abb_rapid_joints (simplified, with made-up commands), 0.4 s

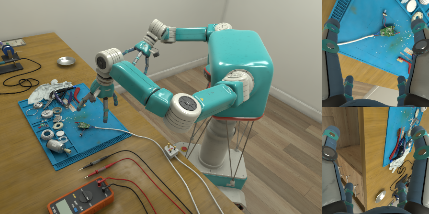R joints 81 27 -45 104 56 -83 80, 520 48 136, 46 50 -73, 87 -9 48, 126, tips 0 -73 123, 73 0 123, 0 73 123, -73 0 123. L joints 83 73 -52 85 -91 91 69, 582 383 136, 25 -5 -97, 77 62 17, 126, tips 0 73 123, 73 0 123, 0 -72 123, -73 0 123. Torso joints 240. Camera 319 1090 733, 3 -78 -62, -99 -11 9
T_ROB_R: MoveAbsJ [81.5,26.7,-44.7,104.1,55.5,-82.6,79.6], v10, fine, tool0;
T_ROB_R: g_MoveTo 126.1;
T_ROB_R: Set_thumb [0.0,-72.7,122.9];
T_ROB_R: Set_index [72.6,0.0,122.9];
T_ROB_R: Set_middle [0.0,72.7,123.1];
T_ROB_R: Set_ring [-72.7,0.0,122.9];
T_ROB_L: MoveAbsJ [82.8,73.3,-52.2,85.4,-91.2,91.3,68.9], v10, fine, tool0;
T_ROB_L: g_MoveTo 126.1;
T_ROB_L: Set_thumb [0.0,72.8,123.0];
T_ROB_L: Set_index [73.0,0.0,123.3];
T_ROB_L: Set_middle [0.0,-72.1,123.1];
T_ROB_L: Set_ring [-72.9,0.0,123.0];
Set_torso [239.7];

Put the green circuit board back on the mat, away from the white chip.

Stop;
